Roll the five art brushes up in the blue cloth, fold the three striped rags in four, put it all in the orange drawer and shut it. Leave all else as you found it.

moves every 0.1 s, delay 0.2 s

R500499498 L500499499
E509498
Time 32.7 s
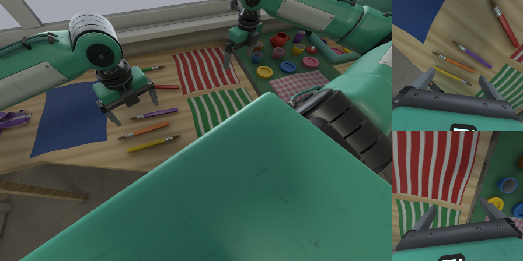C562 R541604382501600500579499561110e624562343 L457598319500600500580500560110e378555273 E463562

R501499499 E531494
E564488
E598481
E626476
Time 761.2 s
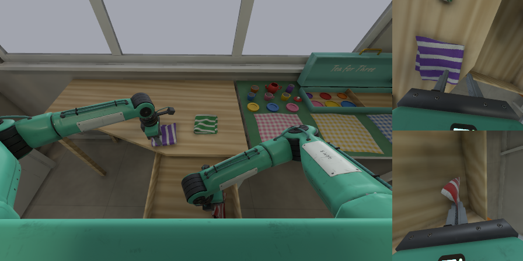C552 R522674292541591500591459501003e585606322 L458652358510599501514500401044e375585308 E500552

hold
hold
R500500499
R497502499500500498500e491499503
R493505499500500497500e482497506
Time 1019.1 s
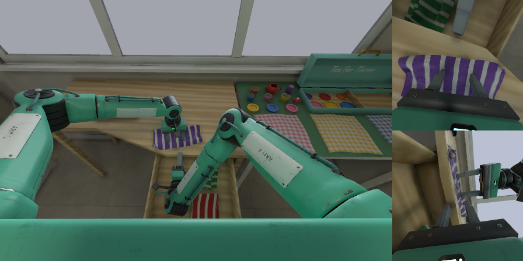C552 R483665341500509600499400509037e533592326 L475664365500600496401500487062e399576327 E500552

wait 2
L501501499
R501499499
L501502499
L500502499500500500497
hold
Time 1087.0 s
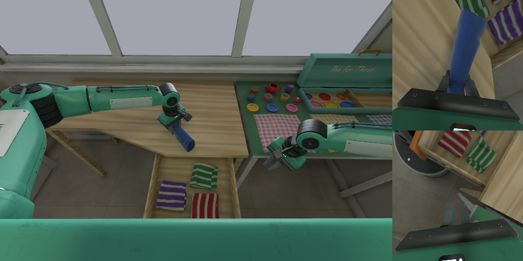C552 R571646320476597500440485579013e657555275 L479651368502600500423502436034e397572327 E500552

L522499482500507499500e514500506
L521499483500507499500
L519499483500507499500
L517499483500507500500
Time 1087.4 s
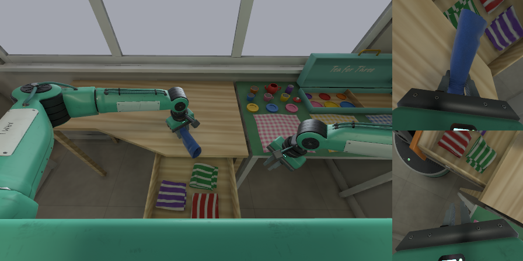C552 R571646320476597500440485578013e657555275 L488651361503600500417503444034e402572330 E500552

L516499483501506500500
L516499483500506499500
L516500481500507499500
L516500480500507499500
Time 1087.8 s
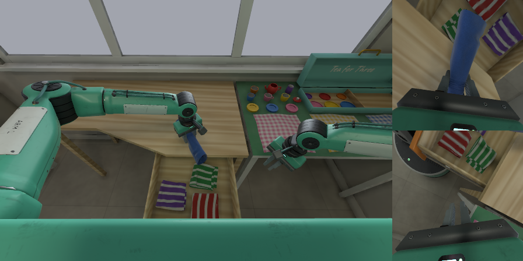C552 R571646320476597500440485579013e657555275 L495651354504600500412503453033e406573331 E500552

L516500480500506500500
L517500479500507500500
L516501478501507499500
L516502477501507499500e514502503
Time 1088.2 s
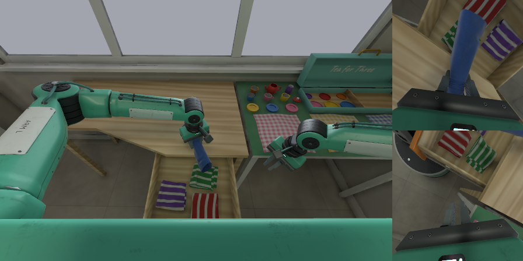C552 R571646320476597500440485579013e657555275 L503651346504600500408504461033e412574333 E500552

L515502477500507499500e515502503
L516501478500507499500e515502503
L515502477500507499500
L515502477500506500500
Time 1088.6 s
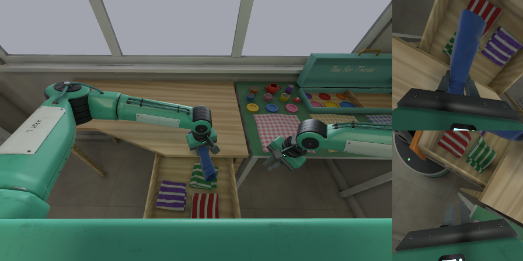C552 R571646320476597500440485579013e656555275 L510653337505600500404505471033e417575334 E500552

L514502477500506500500
L514502477501507499500
L513502478501507499500
L513502479500506499500
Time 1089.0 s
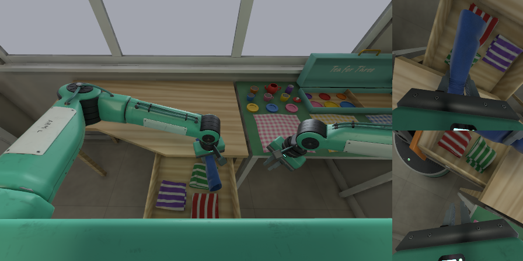C552 R571646320476597500440485579013e656555275 L515654329505600500402505479033e423577335 E500552

L513502480500505499500
L512502480500505499500
L511502481500505500500
L509502482501505500500
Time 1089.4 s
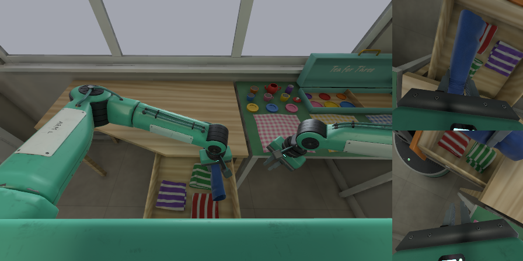C552 R571646320476597500440485579013e656555275 L522655320507600500401506488033e429579335 E500552

L509501484501505500500
L508501485500504499500
L507501487500503499500
L505501488500503500500
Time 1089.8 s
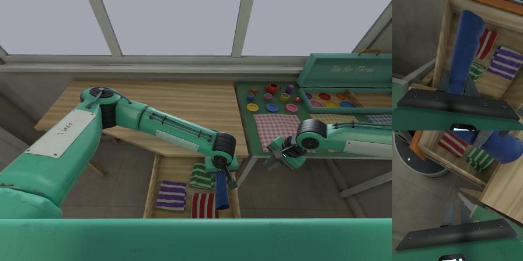C552 R571646320476597500440485579013e656555275 L525656314506600500400506495033e435581335 E500552

L504500490500503500500
L504500492
L502500495
L501500496500501500500
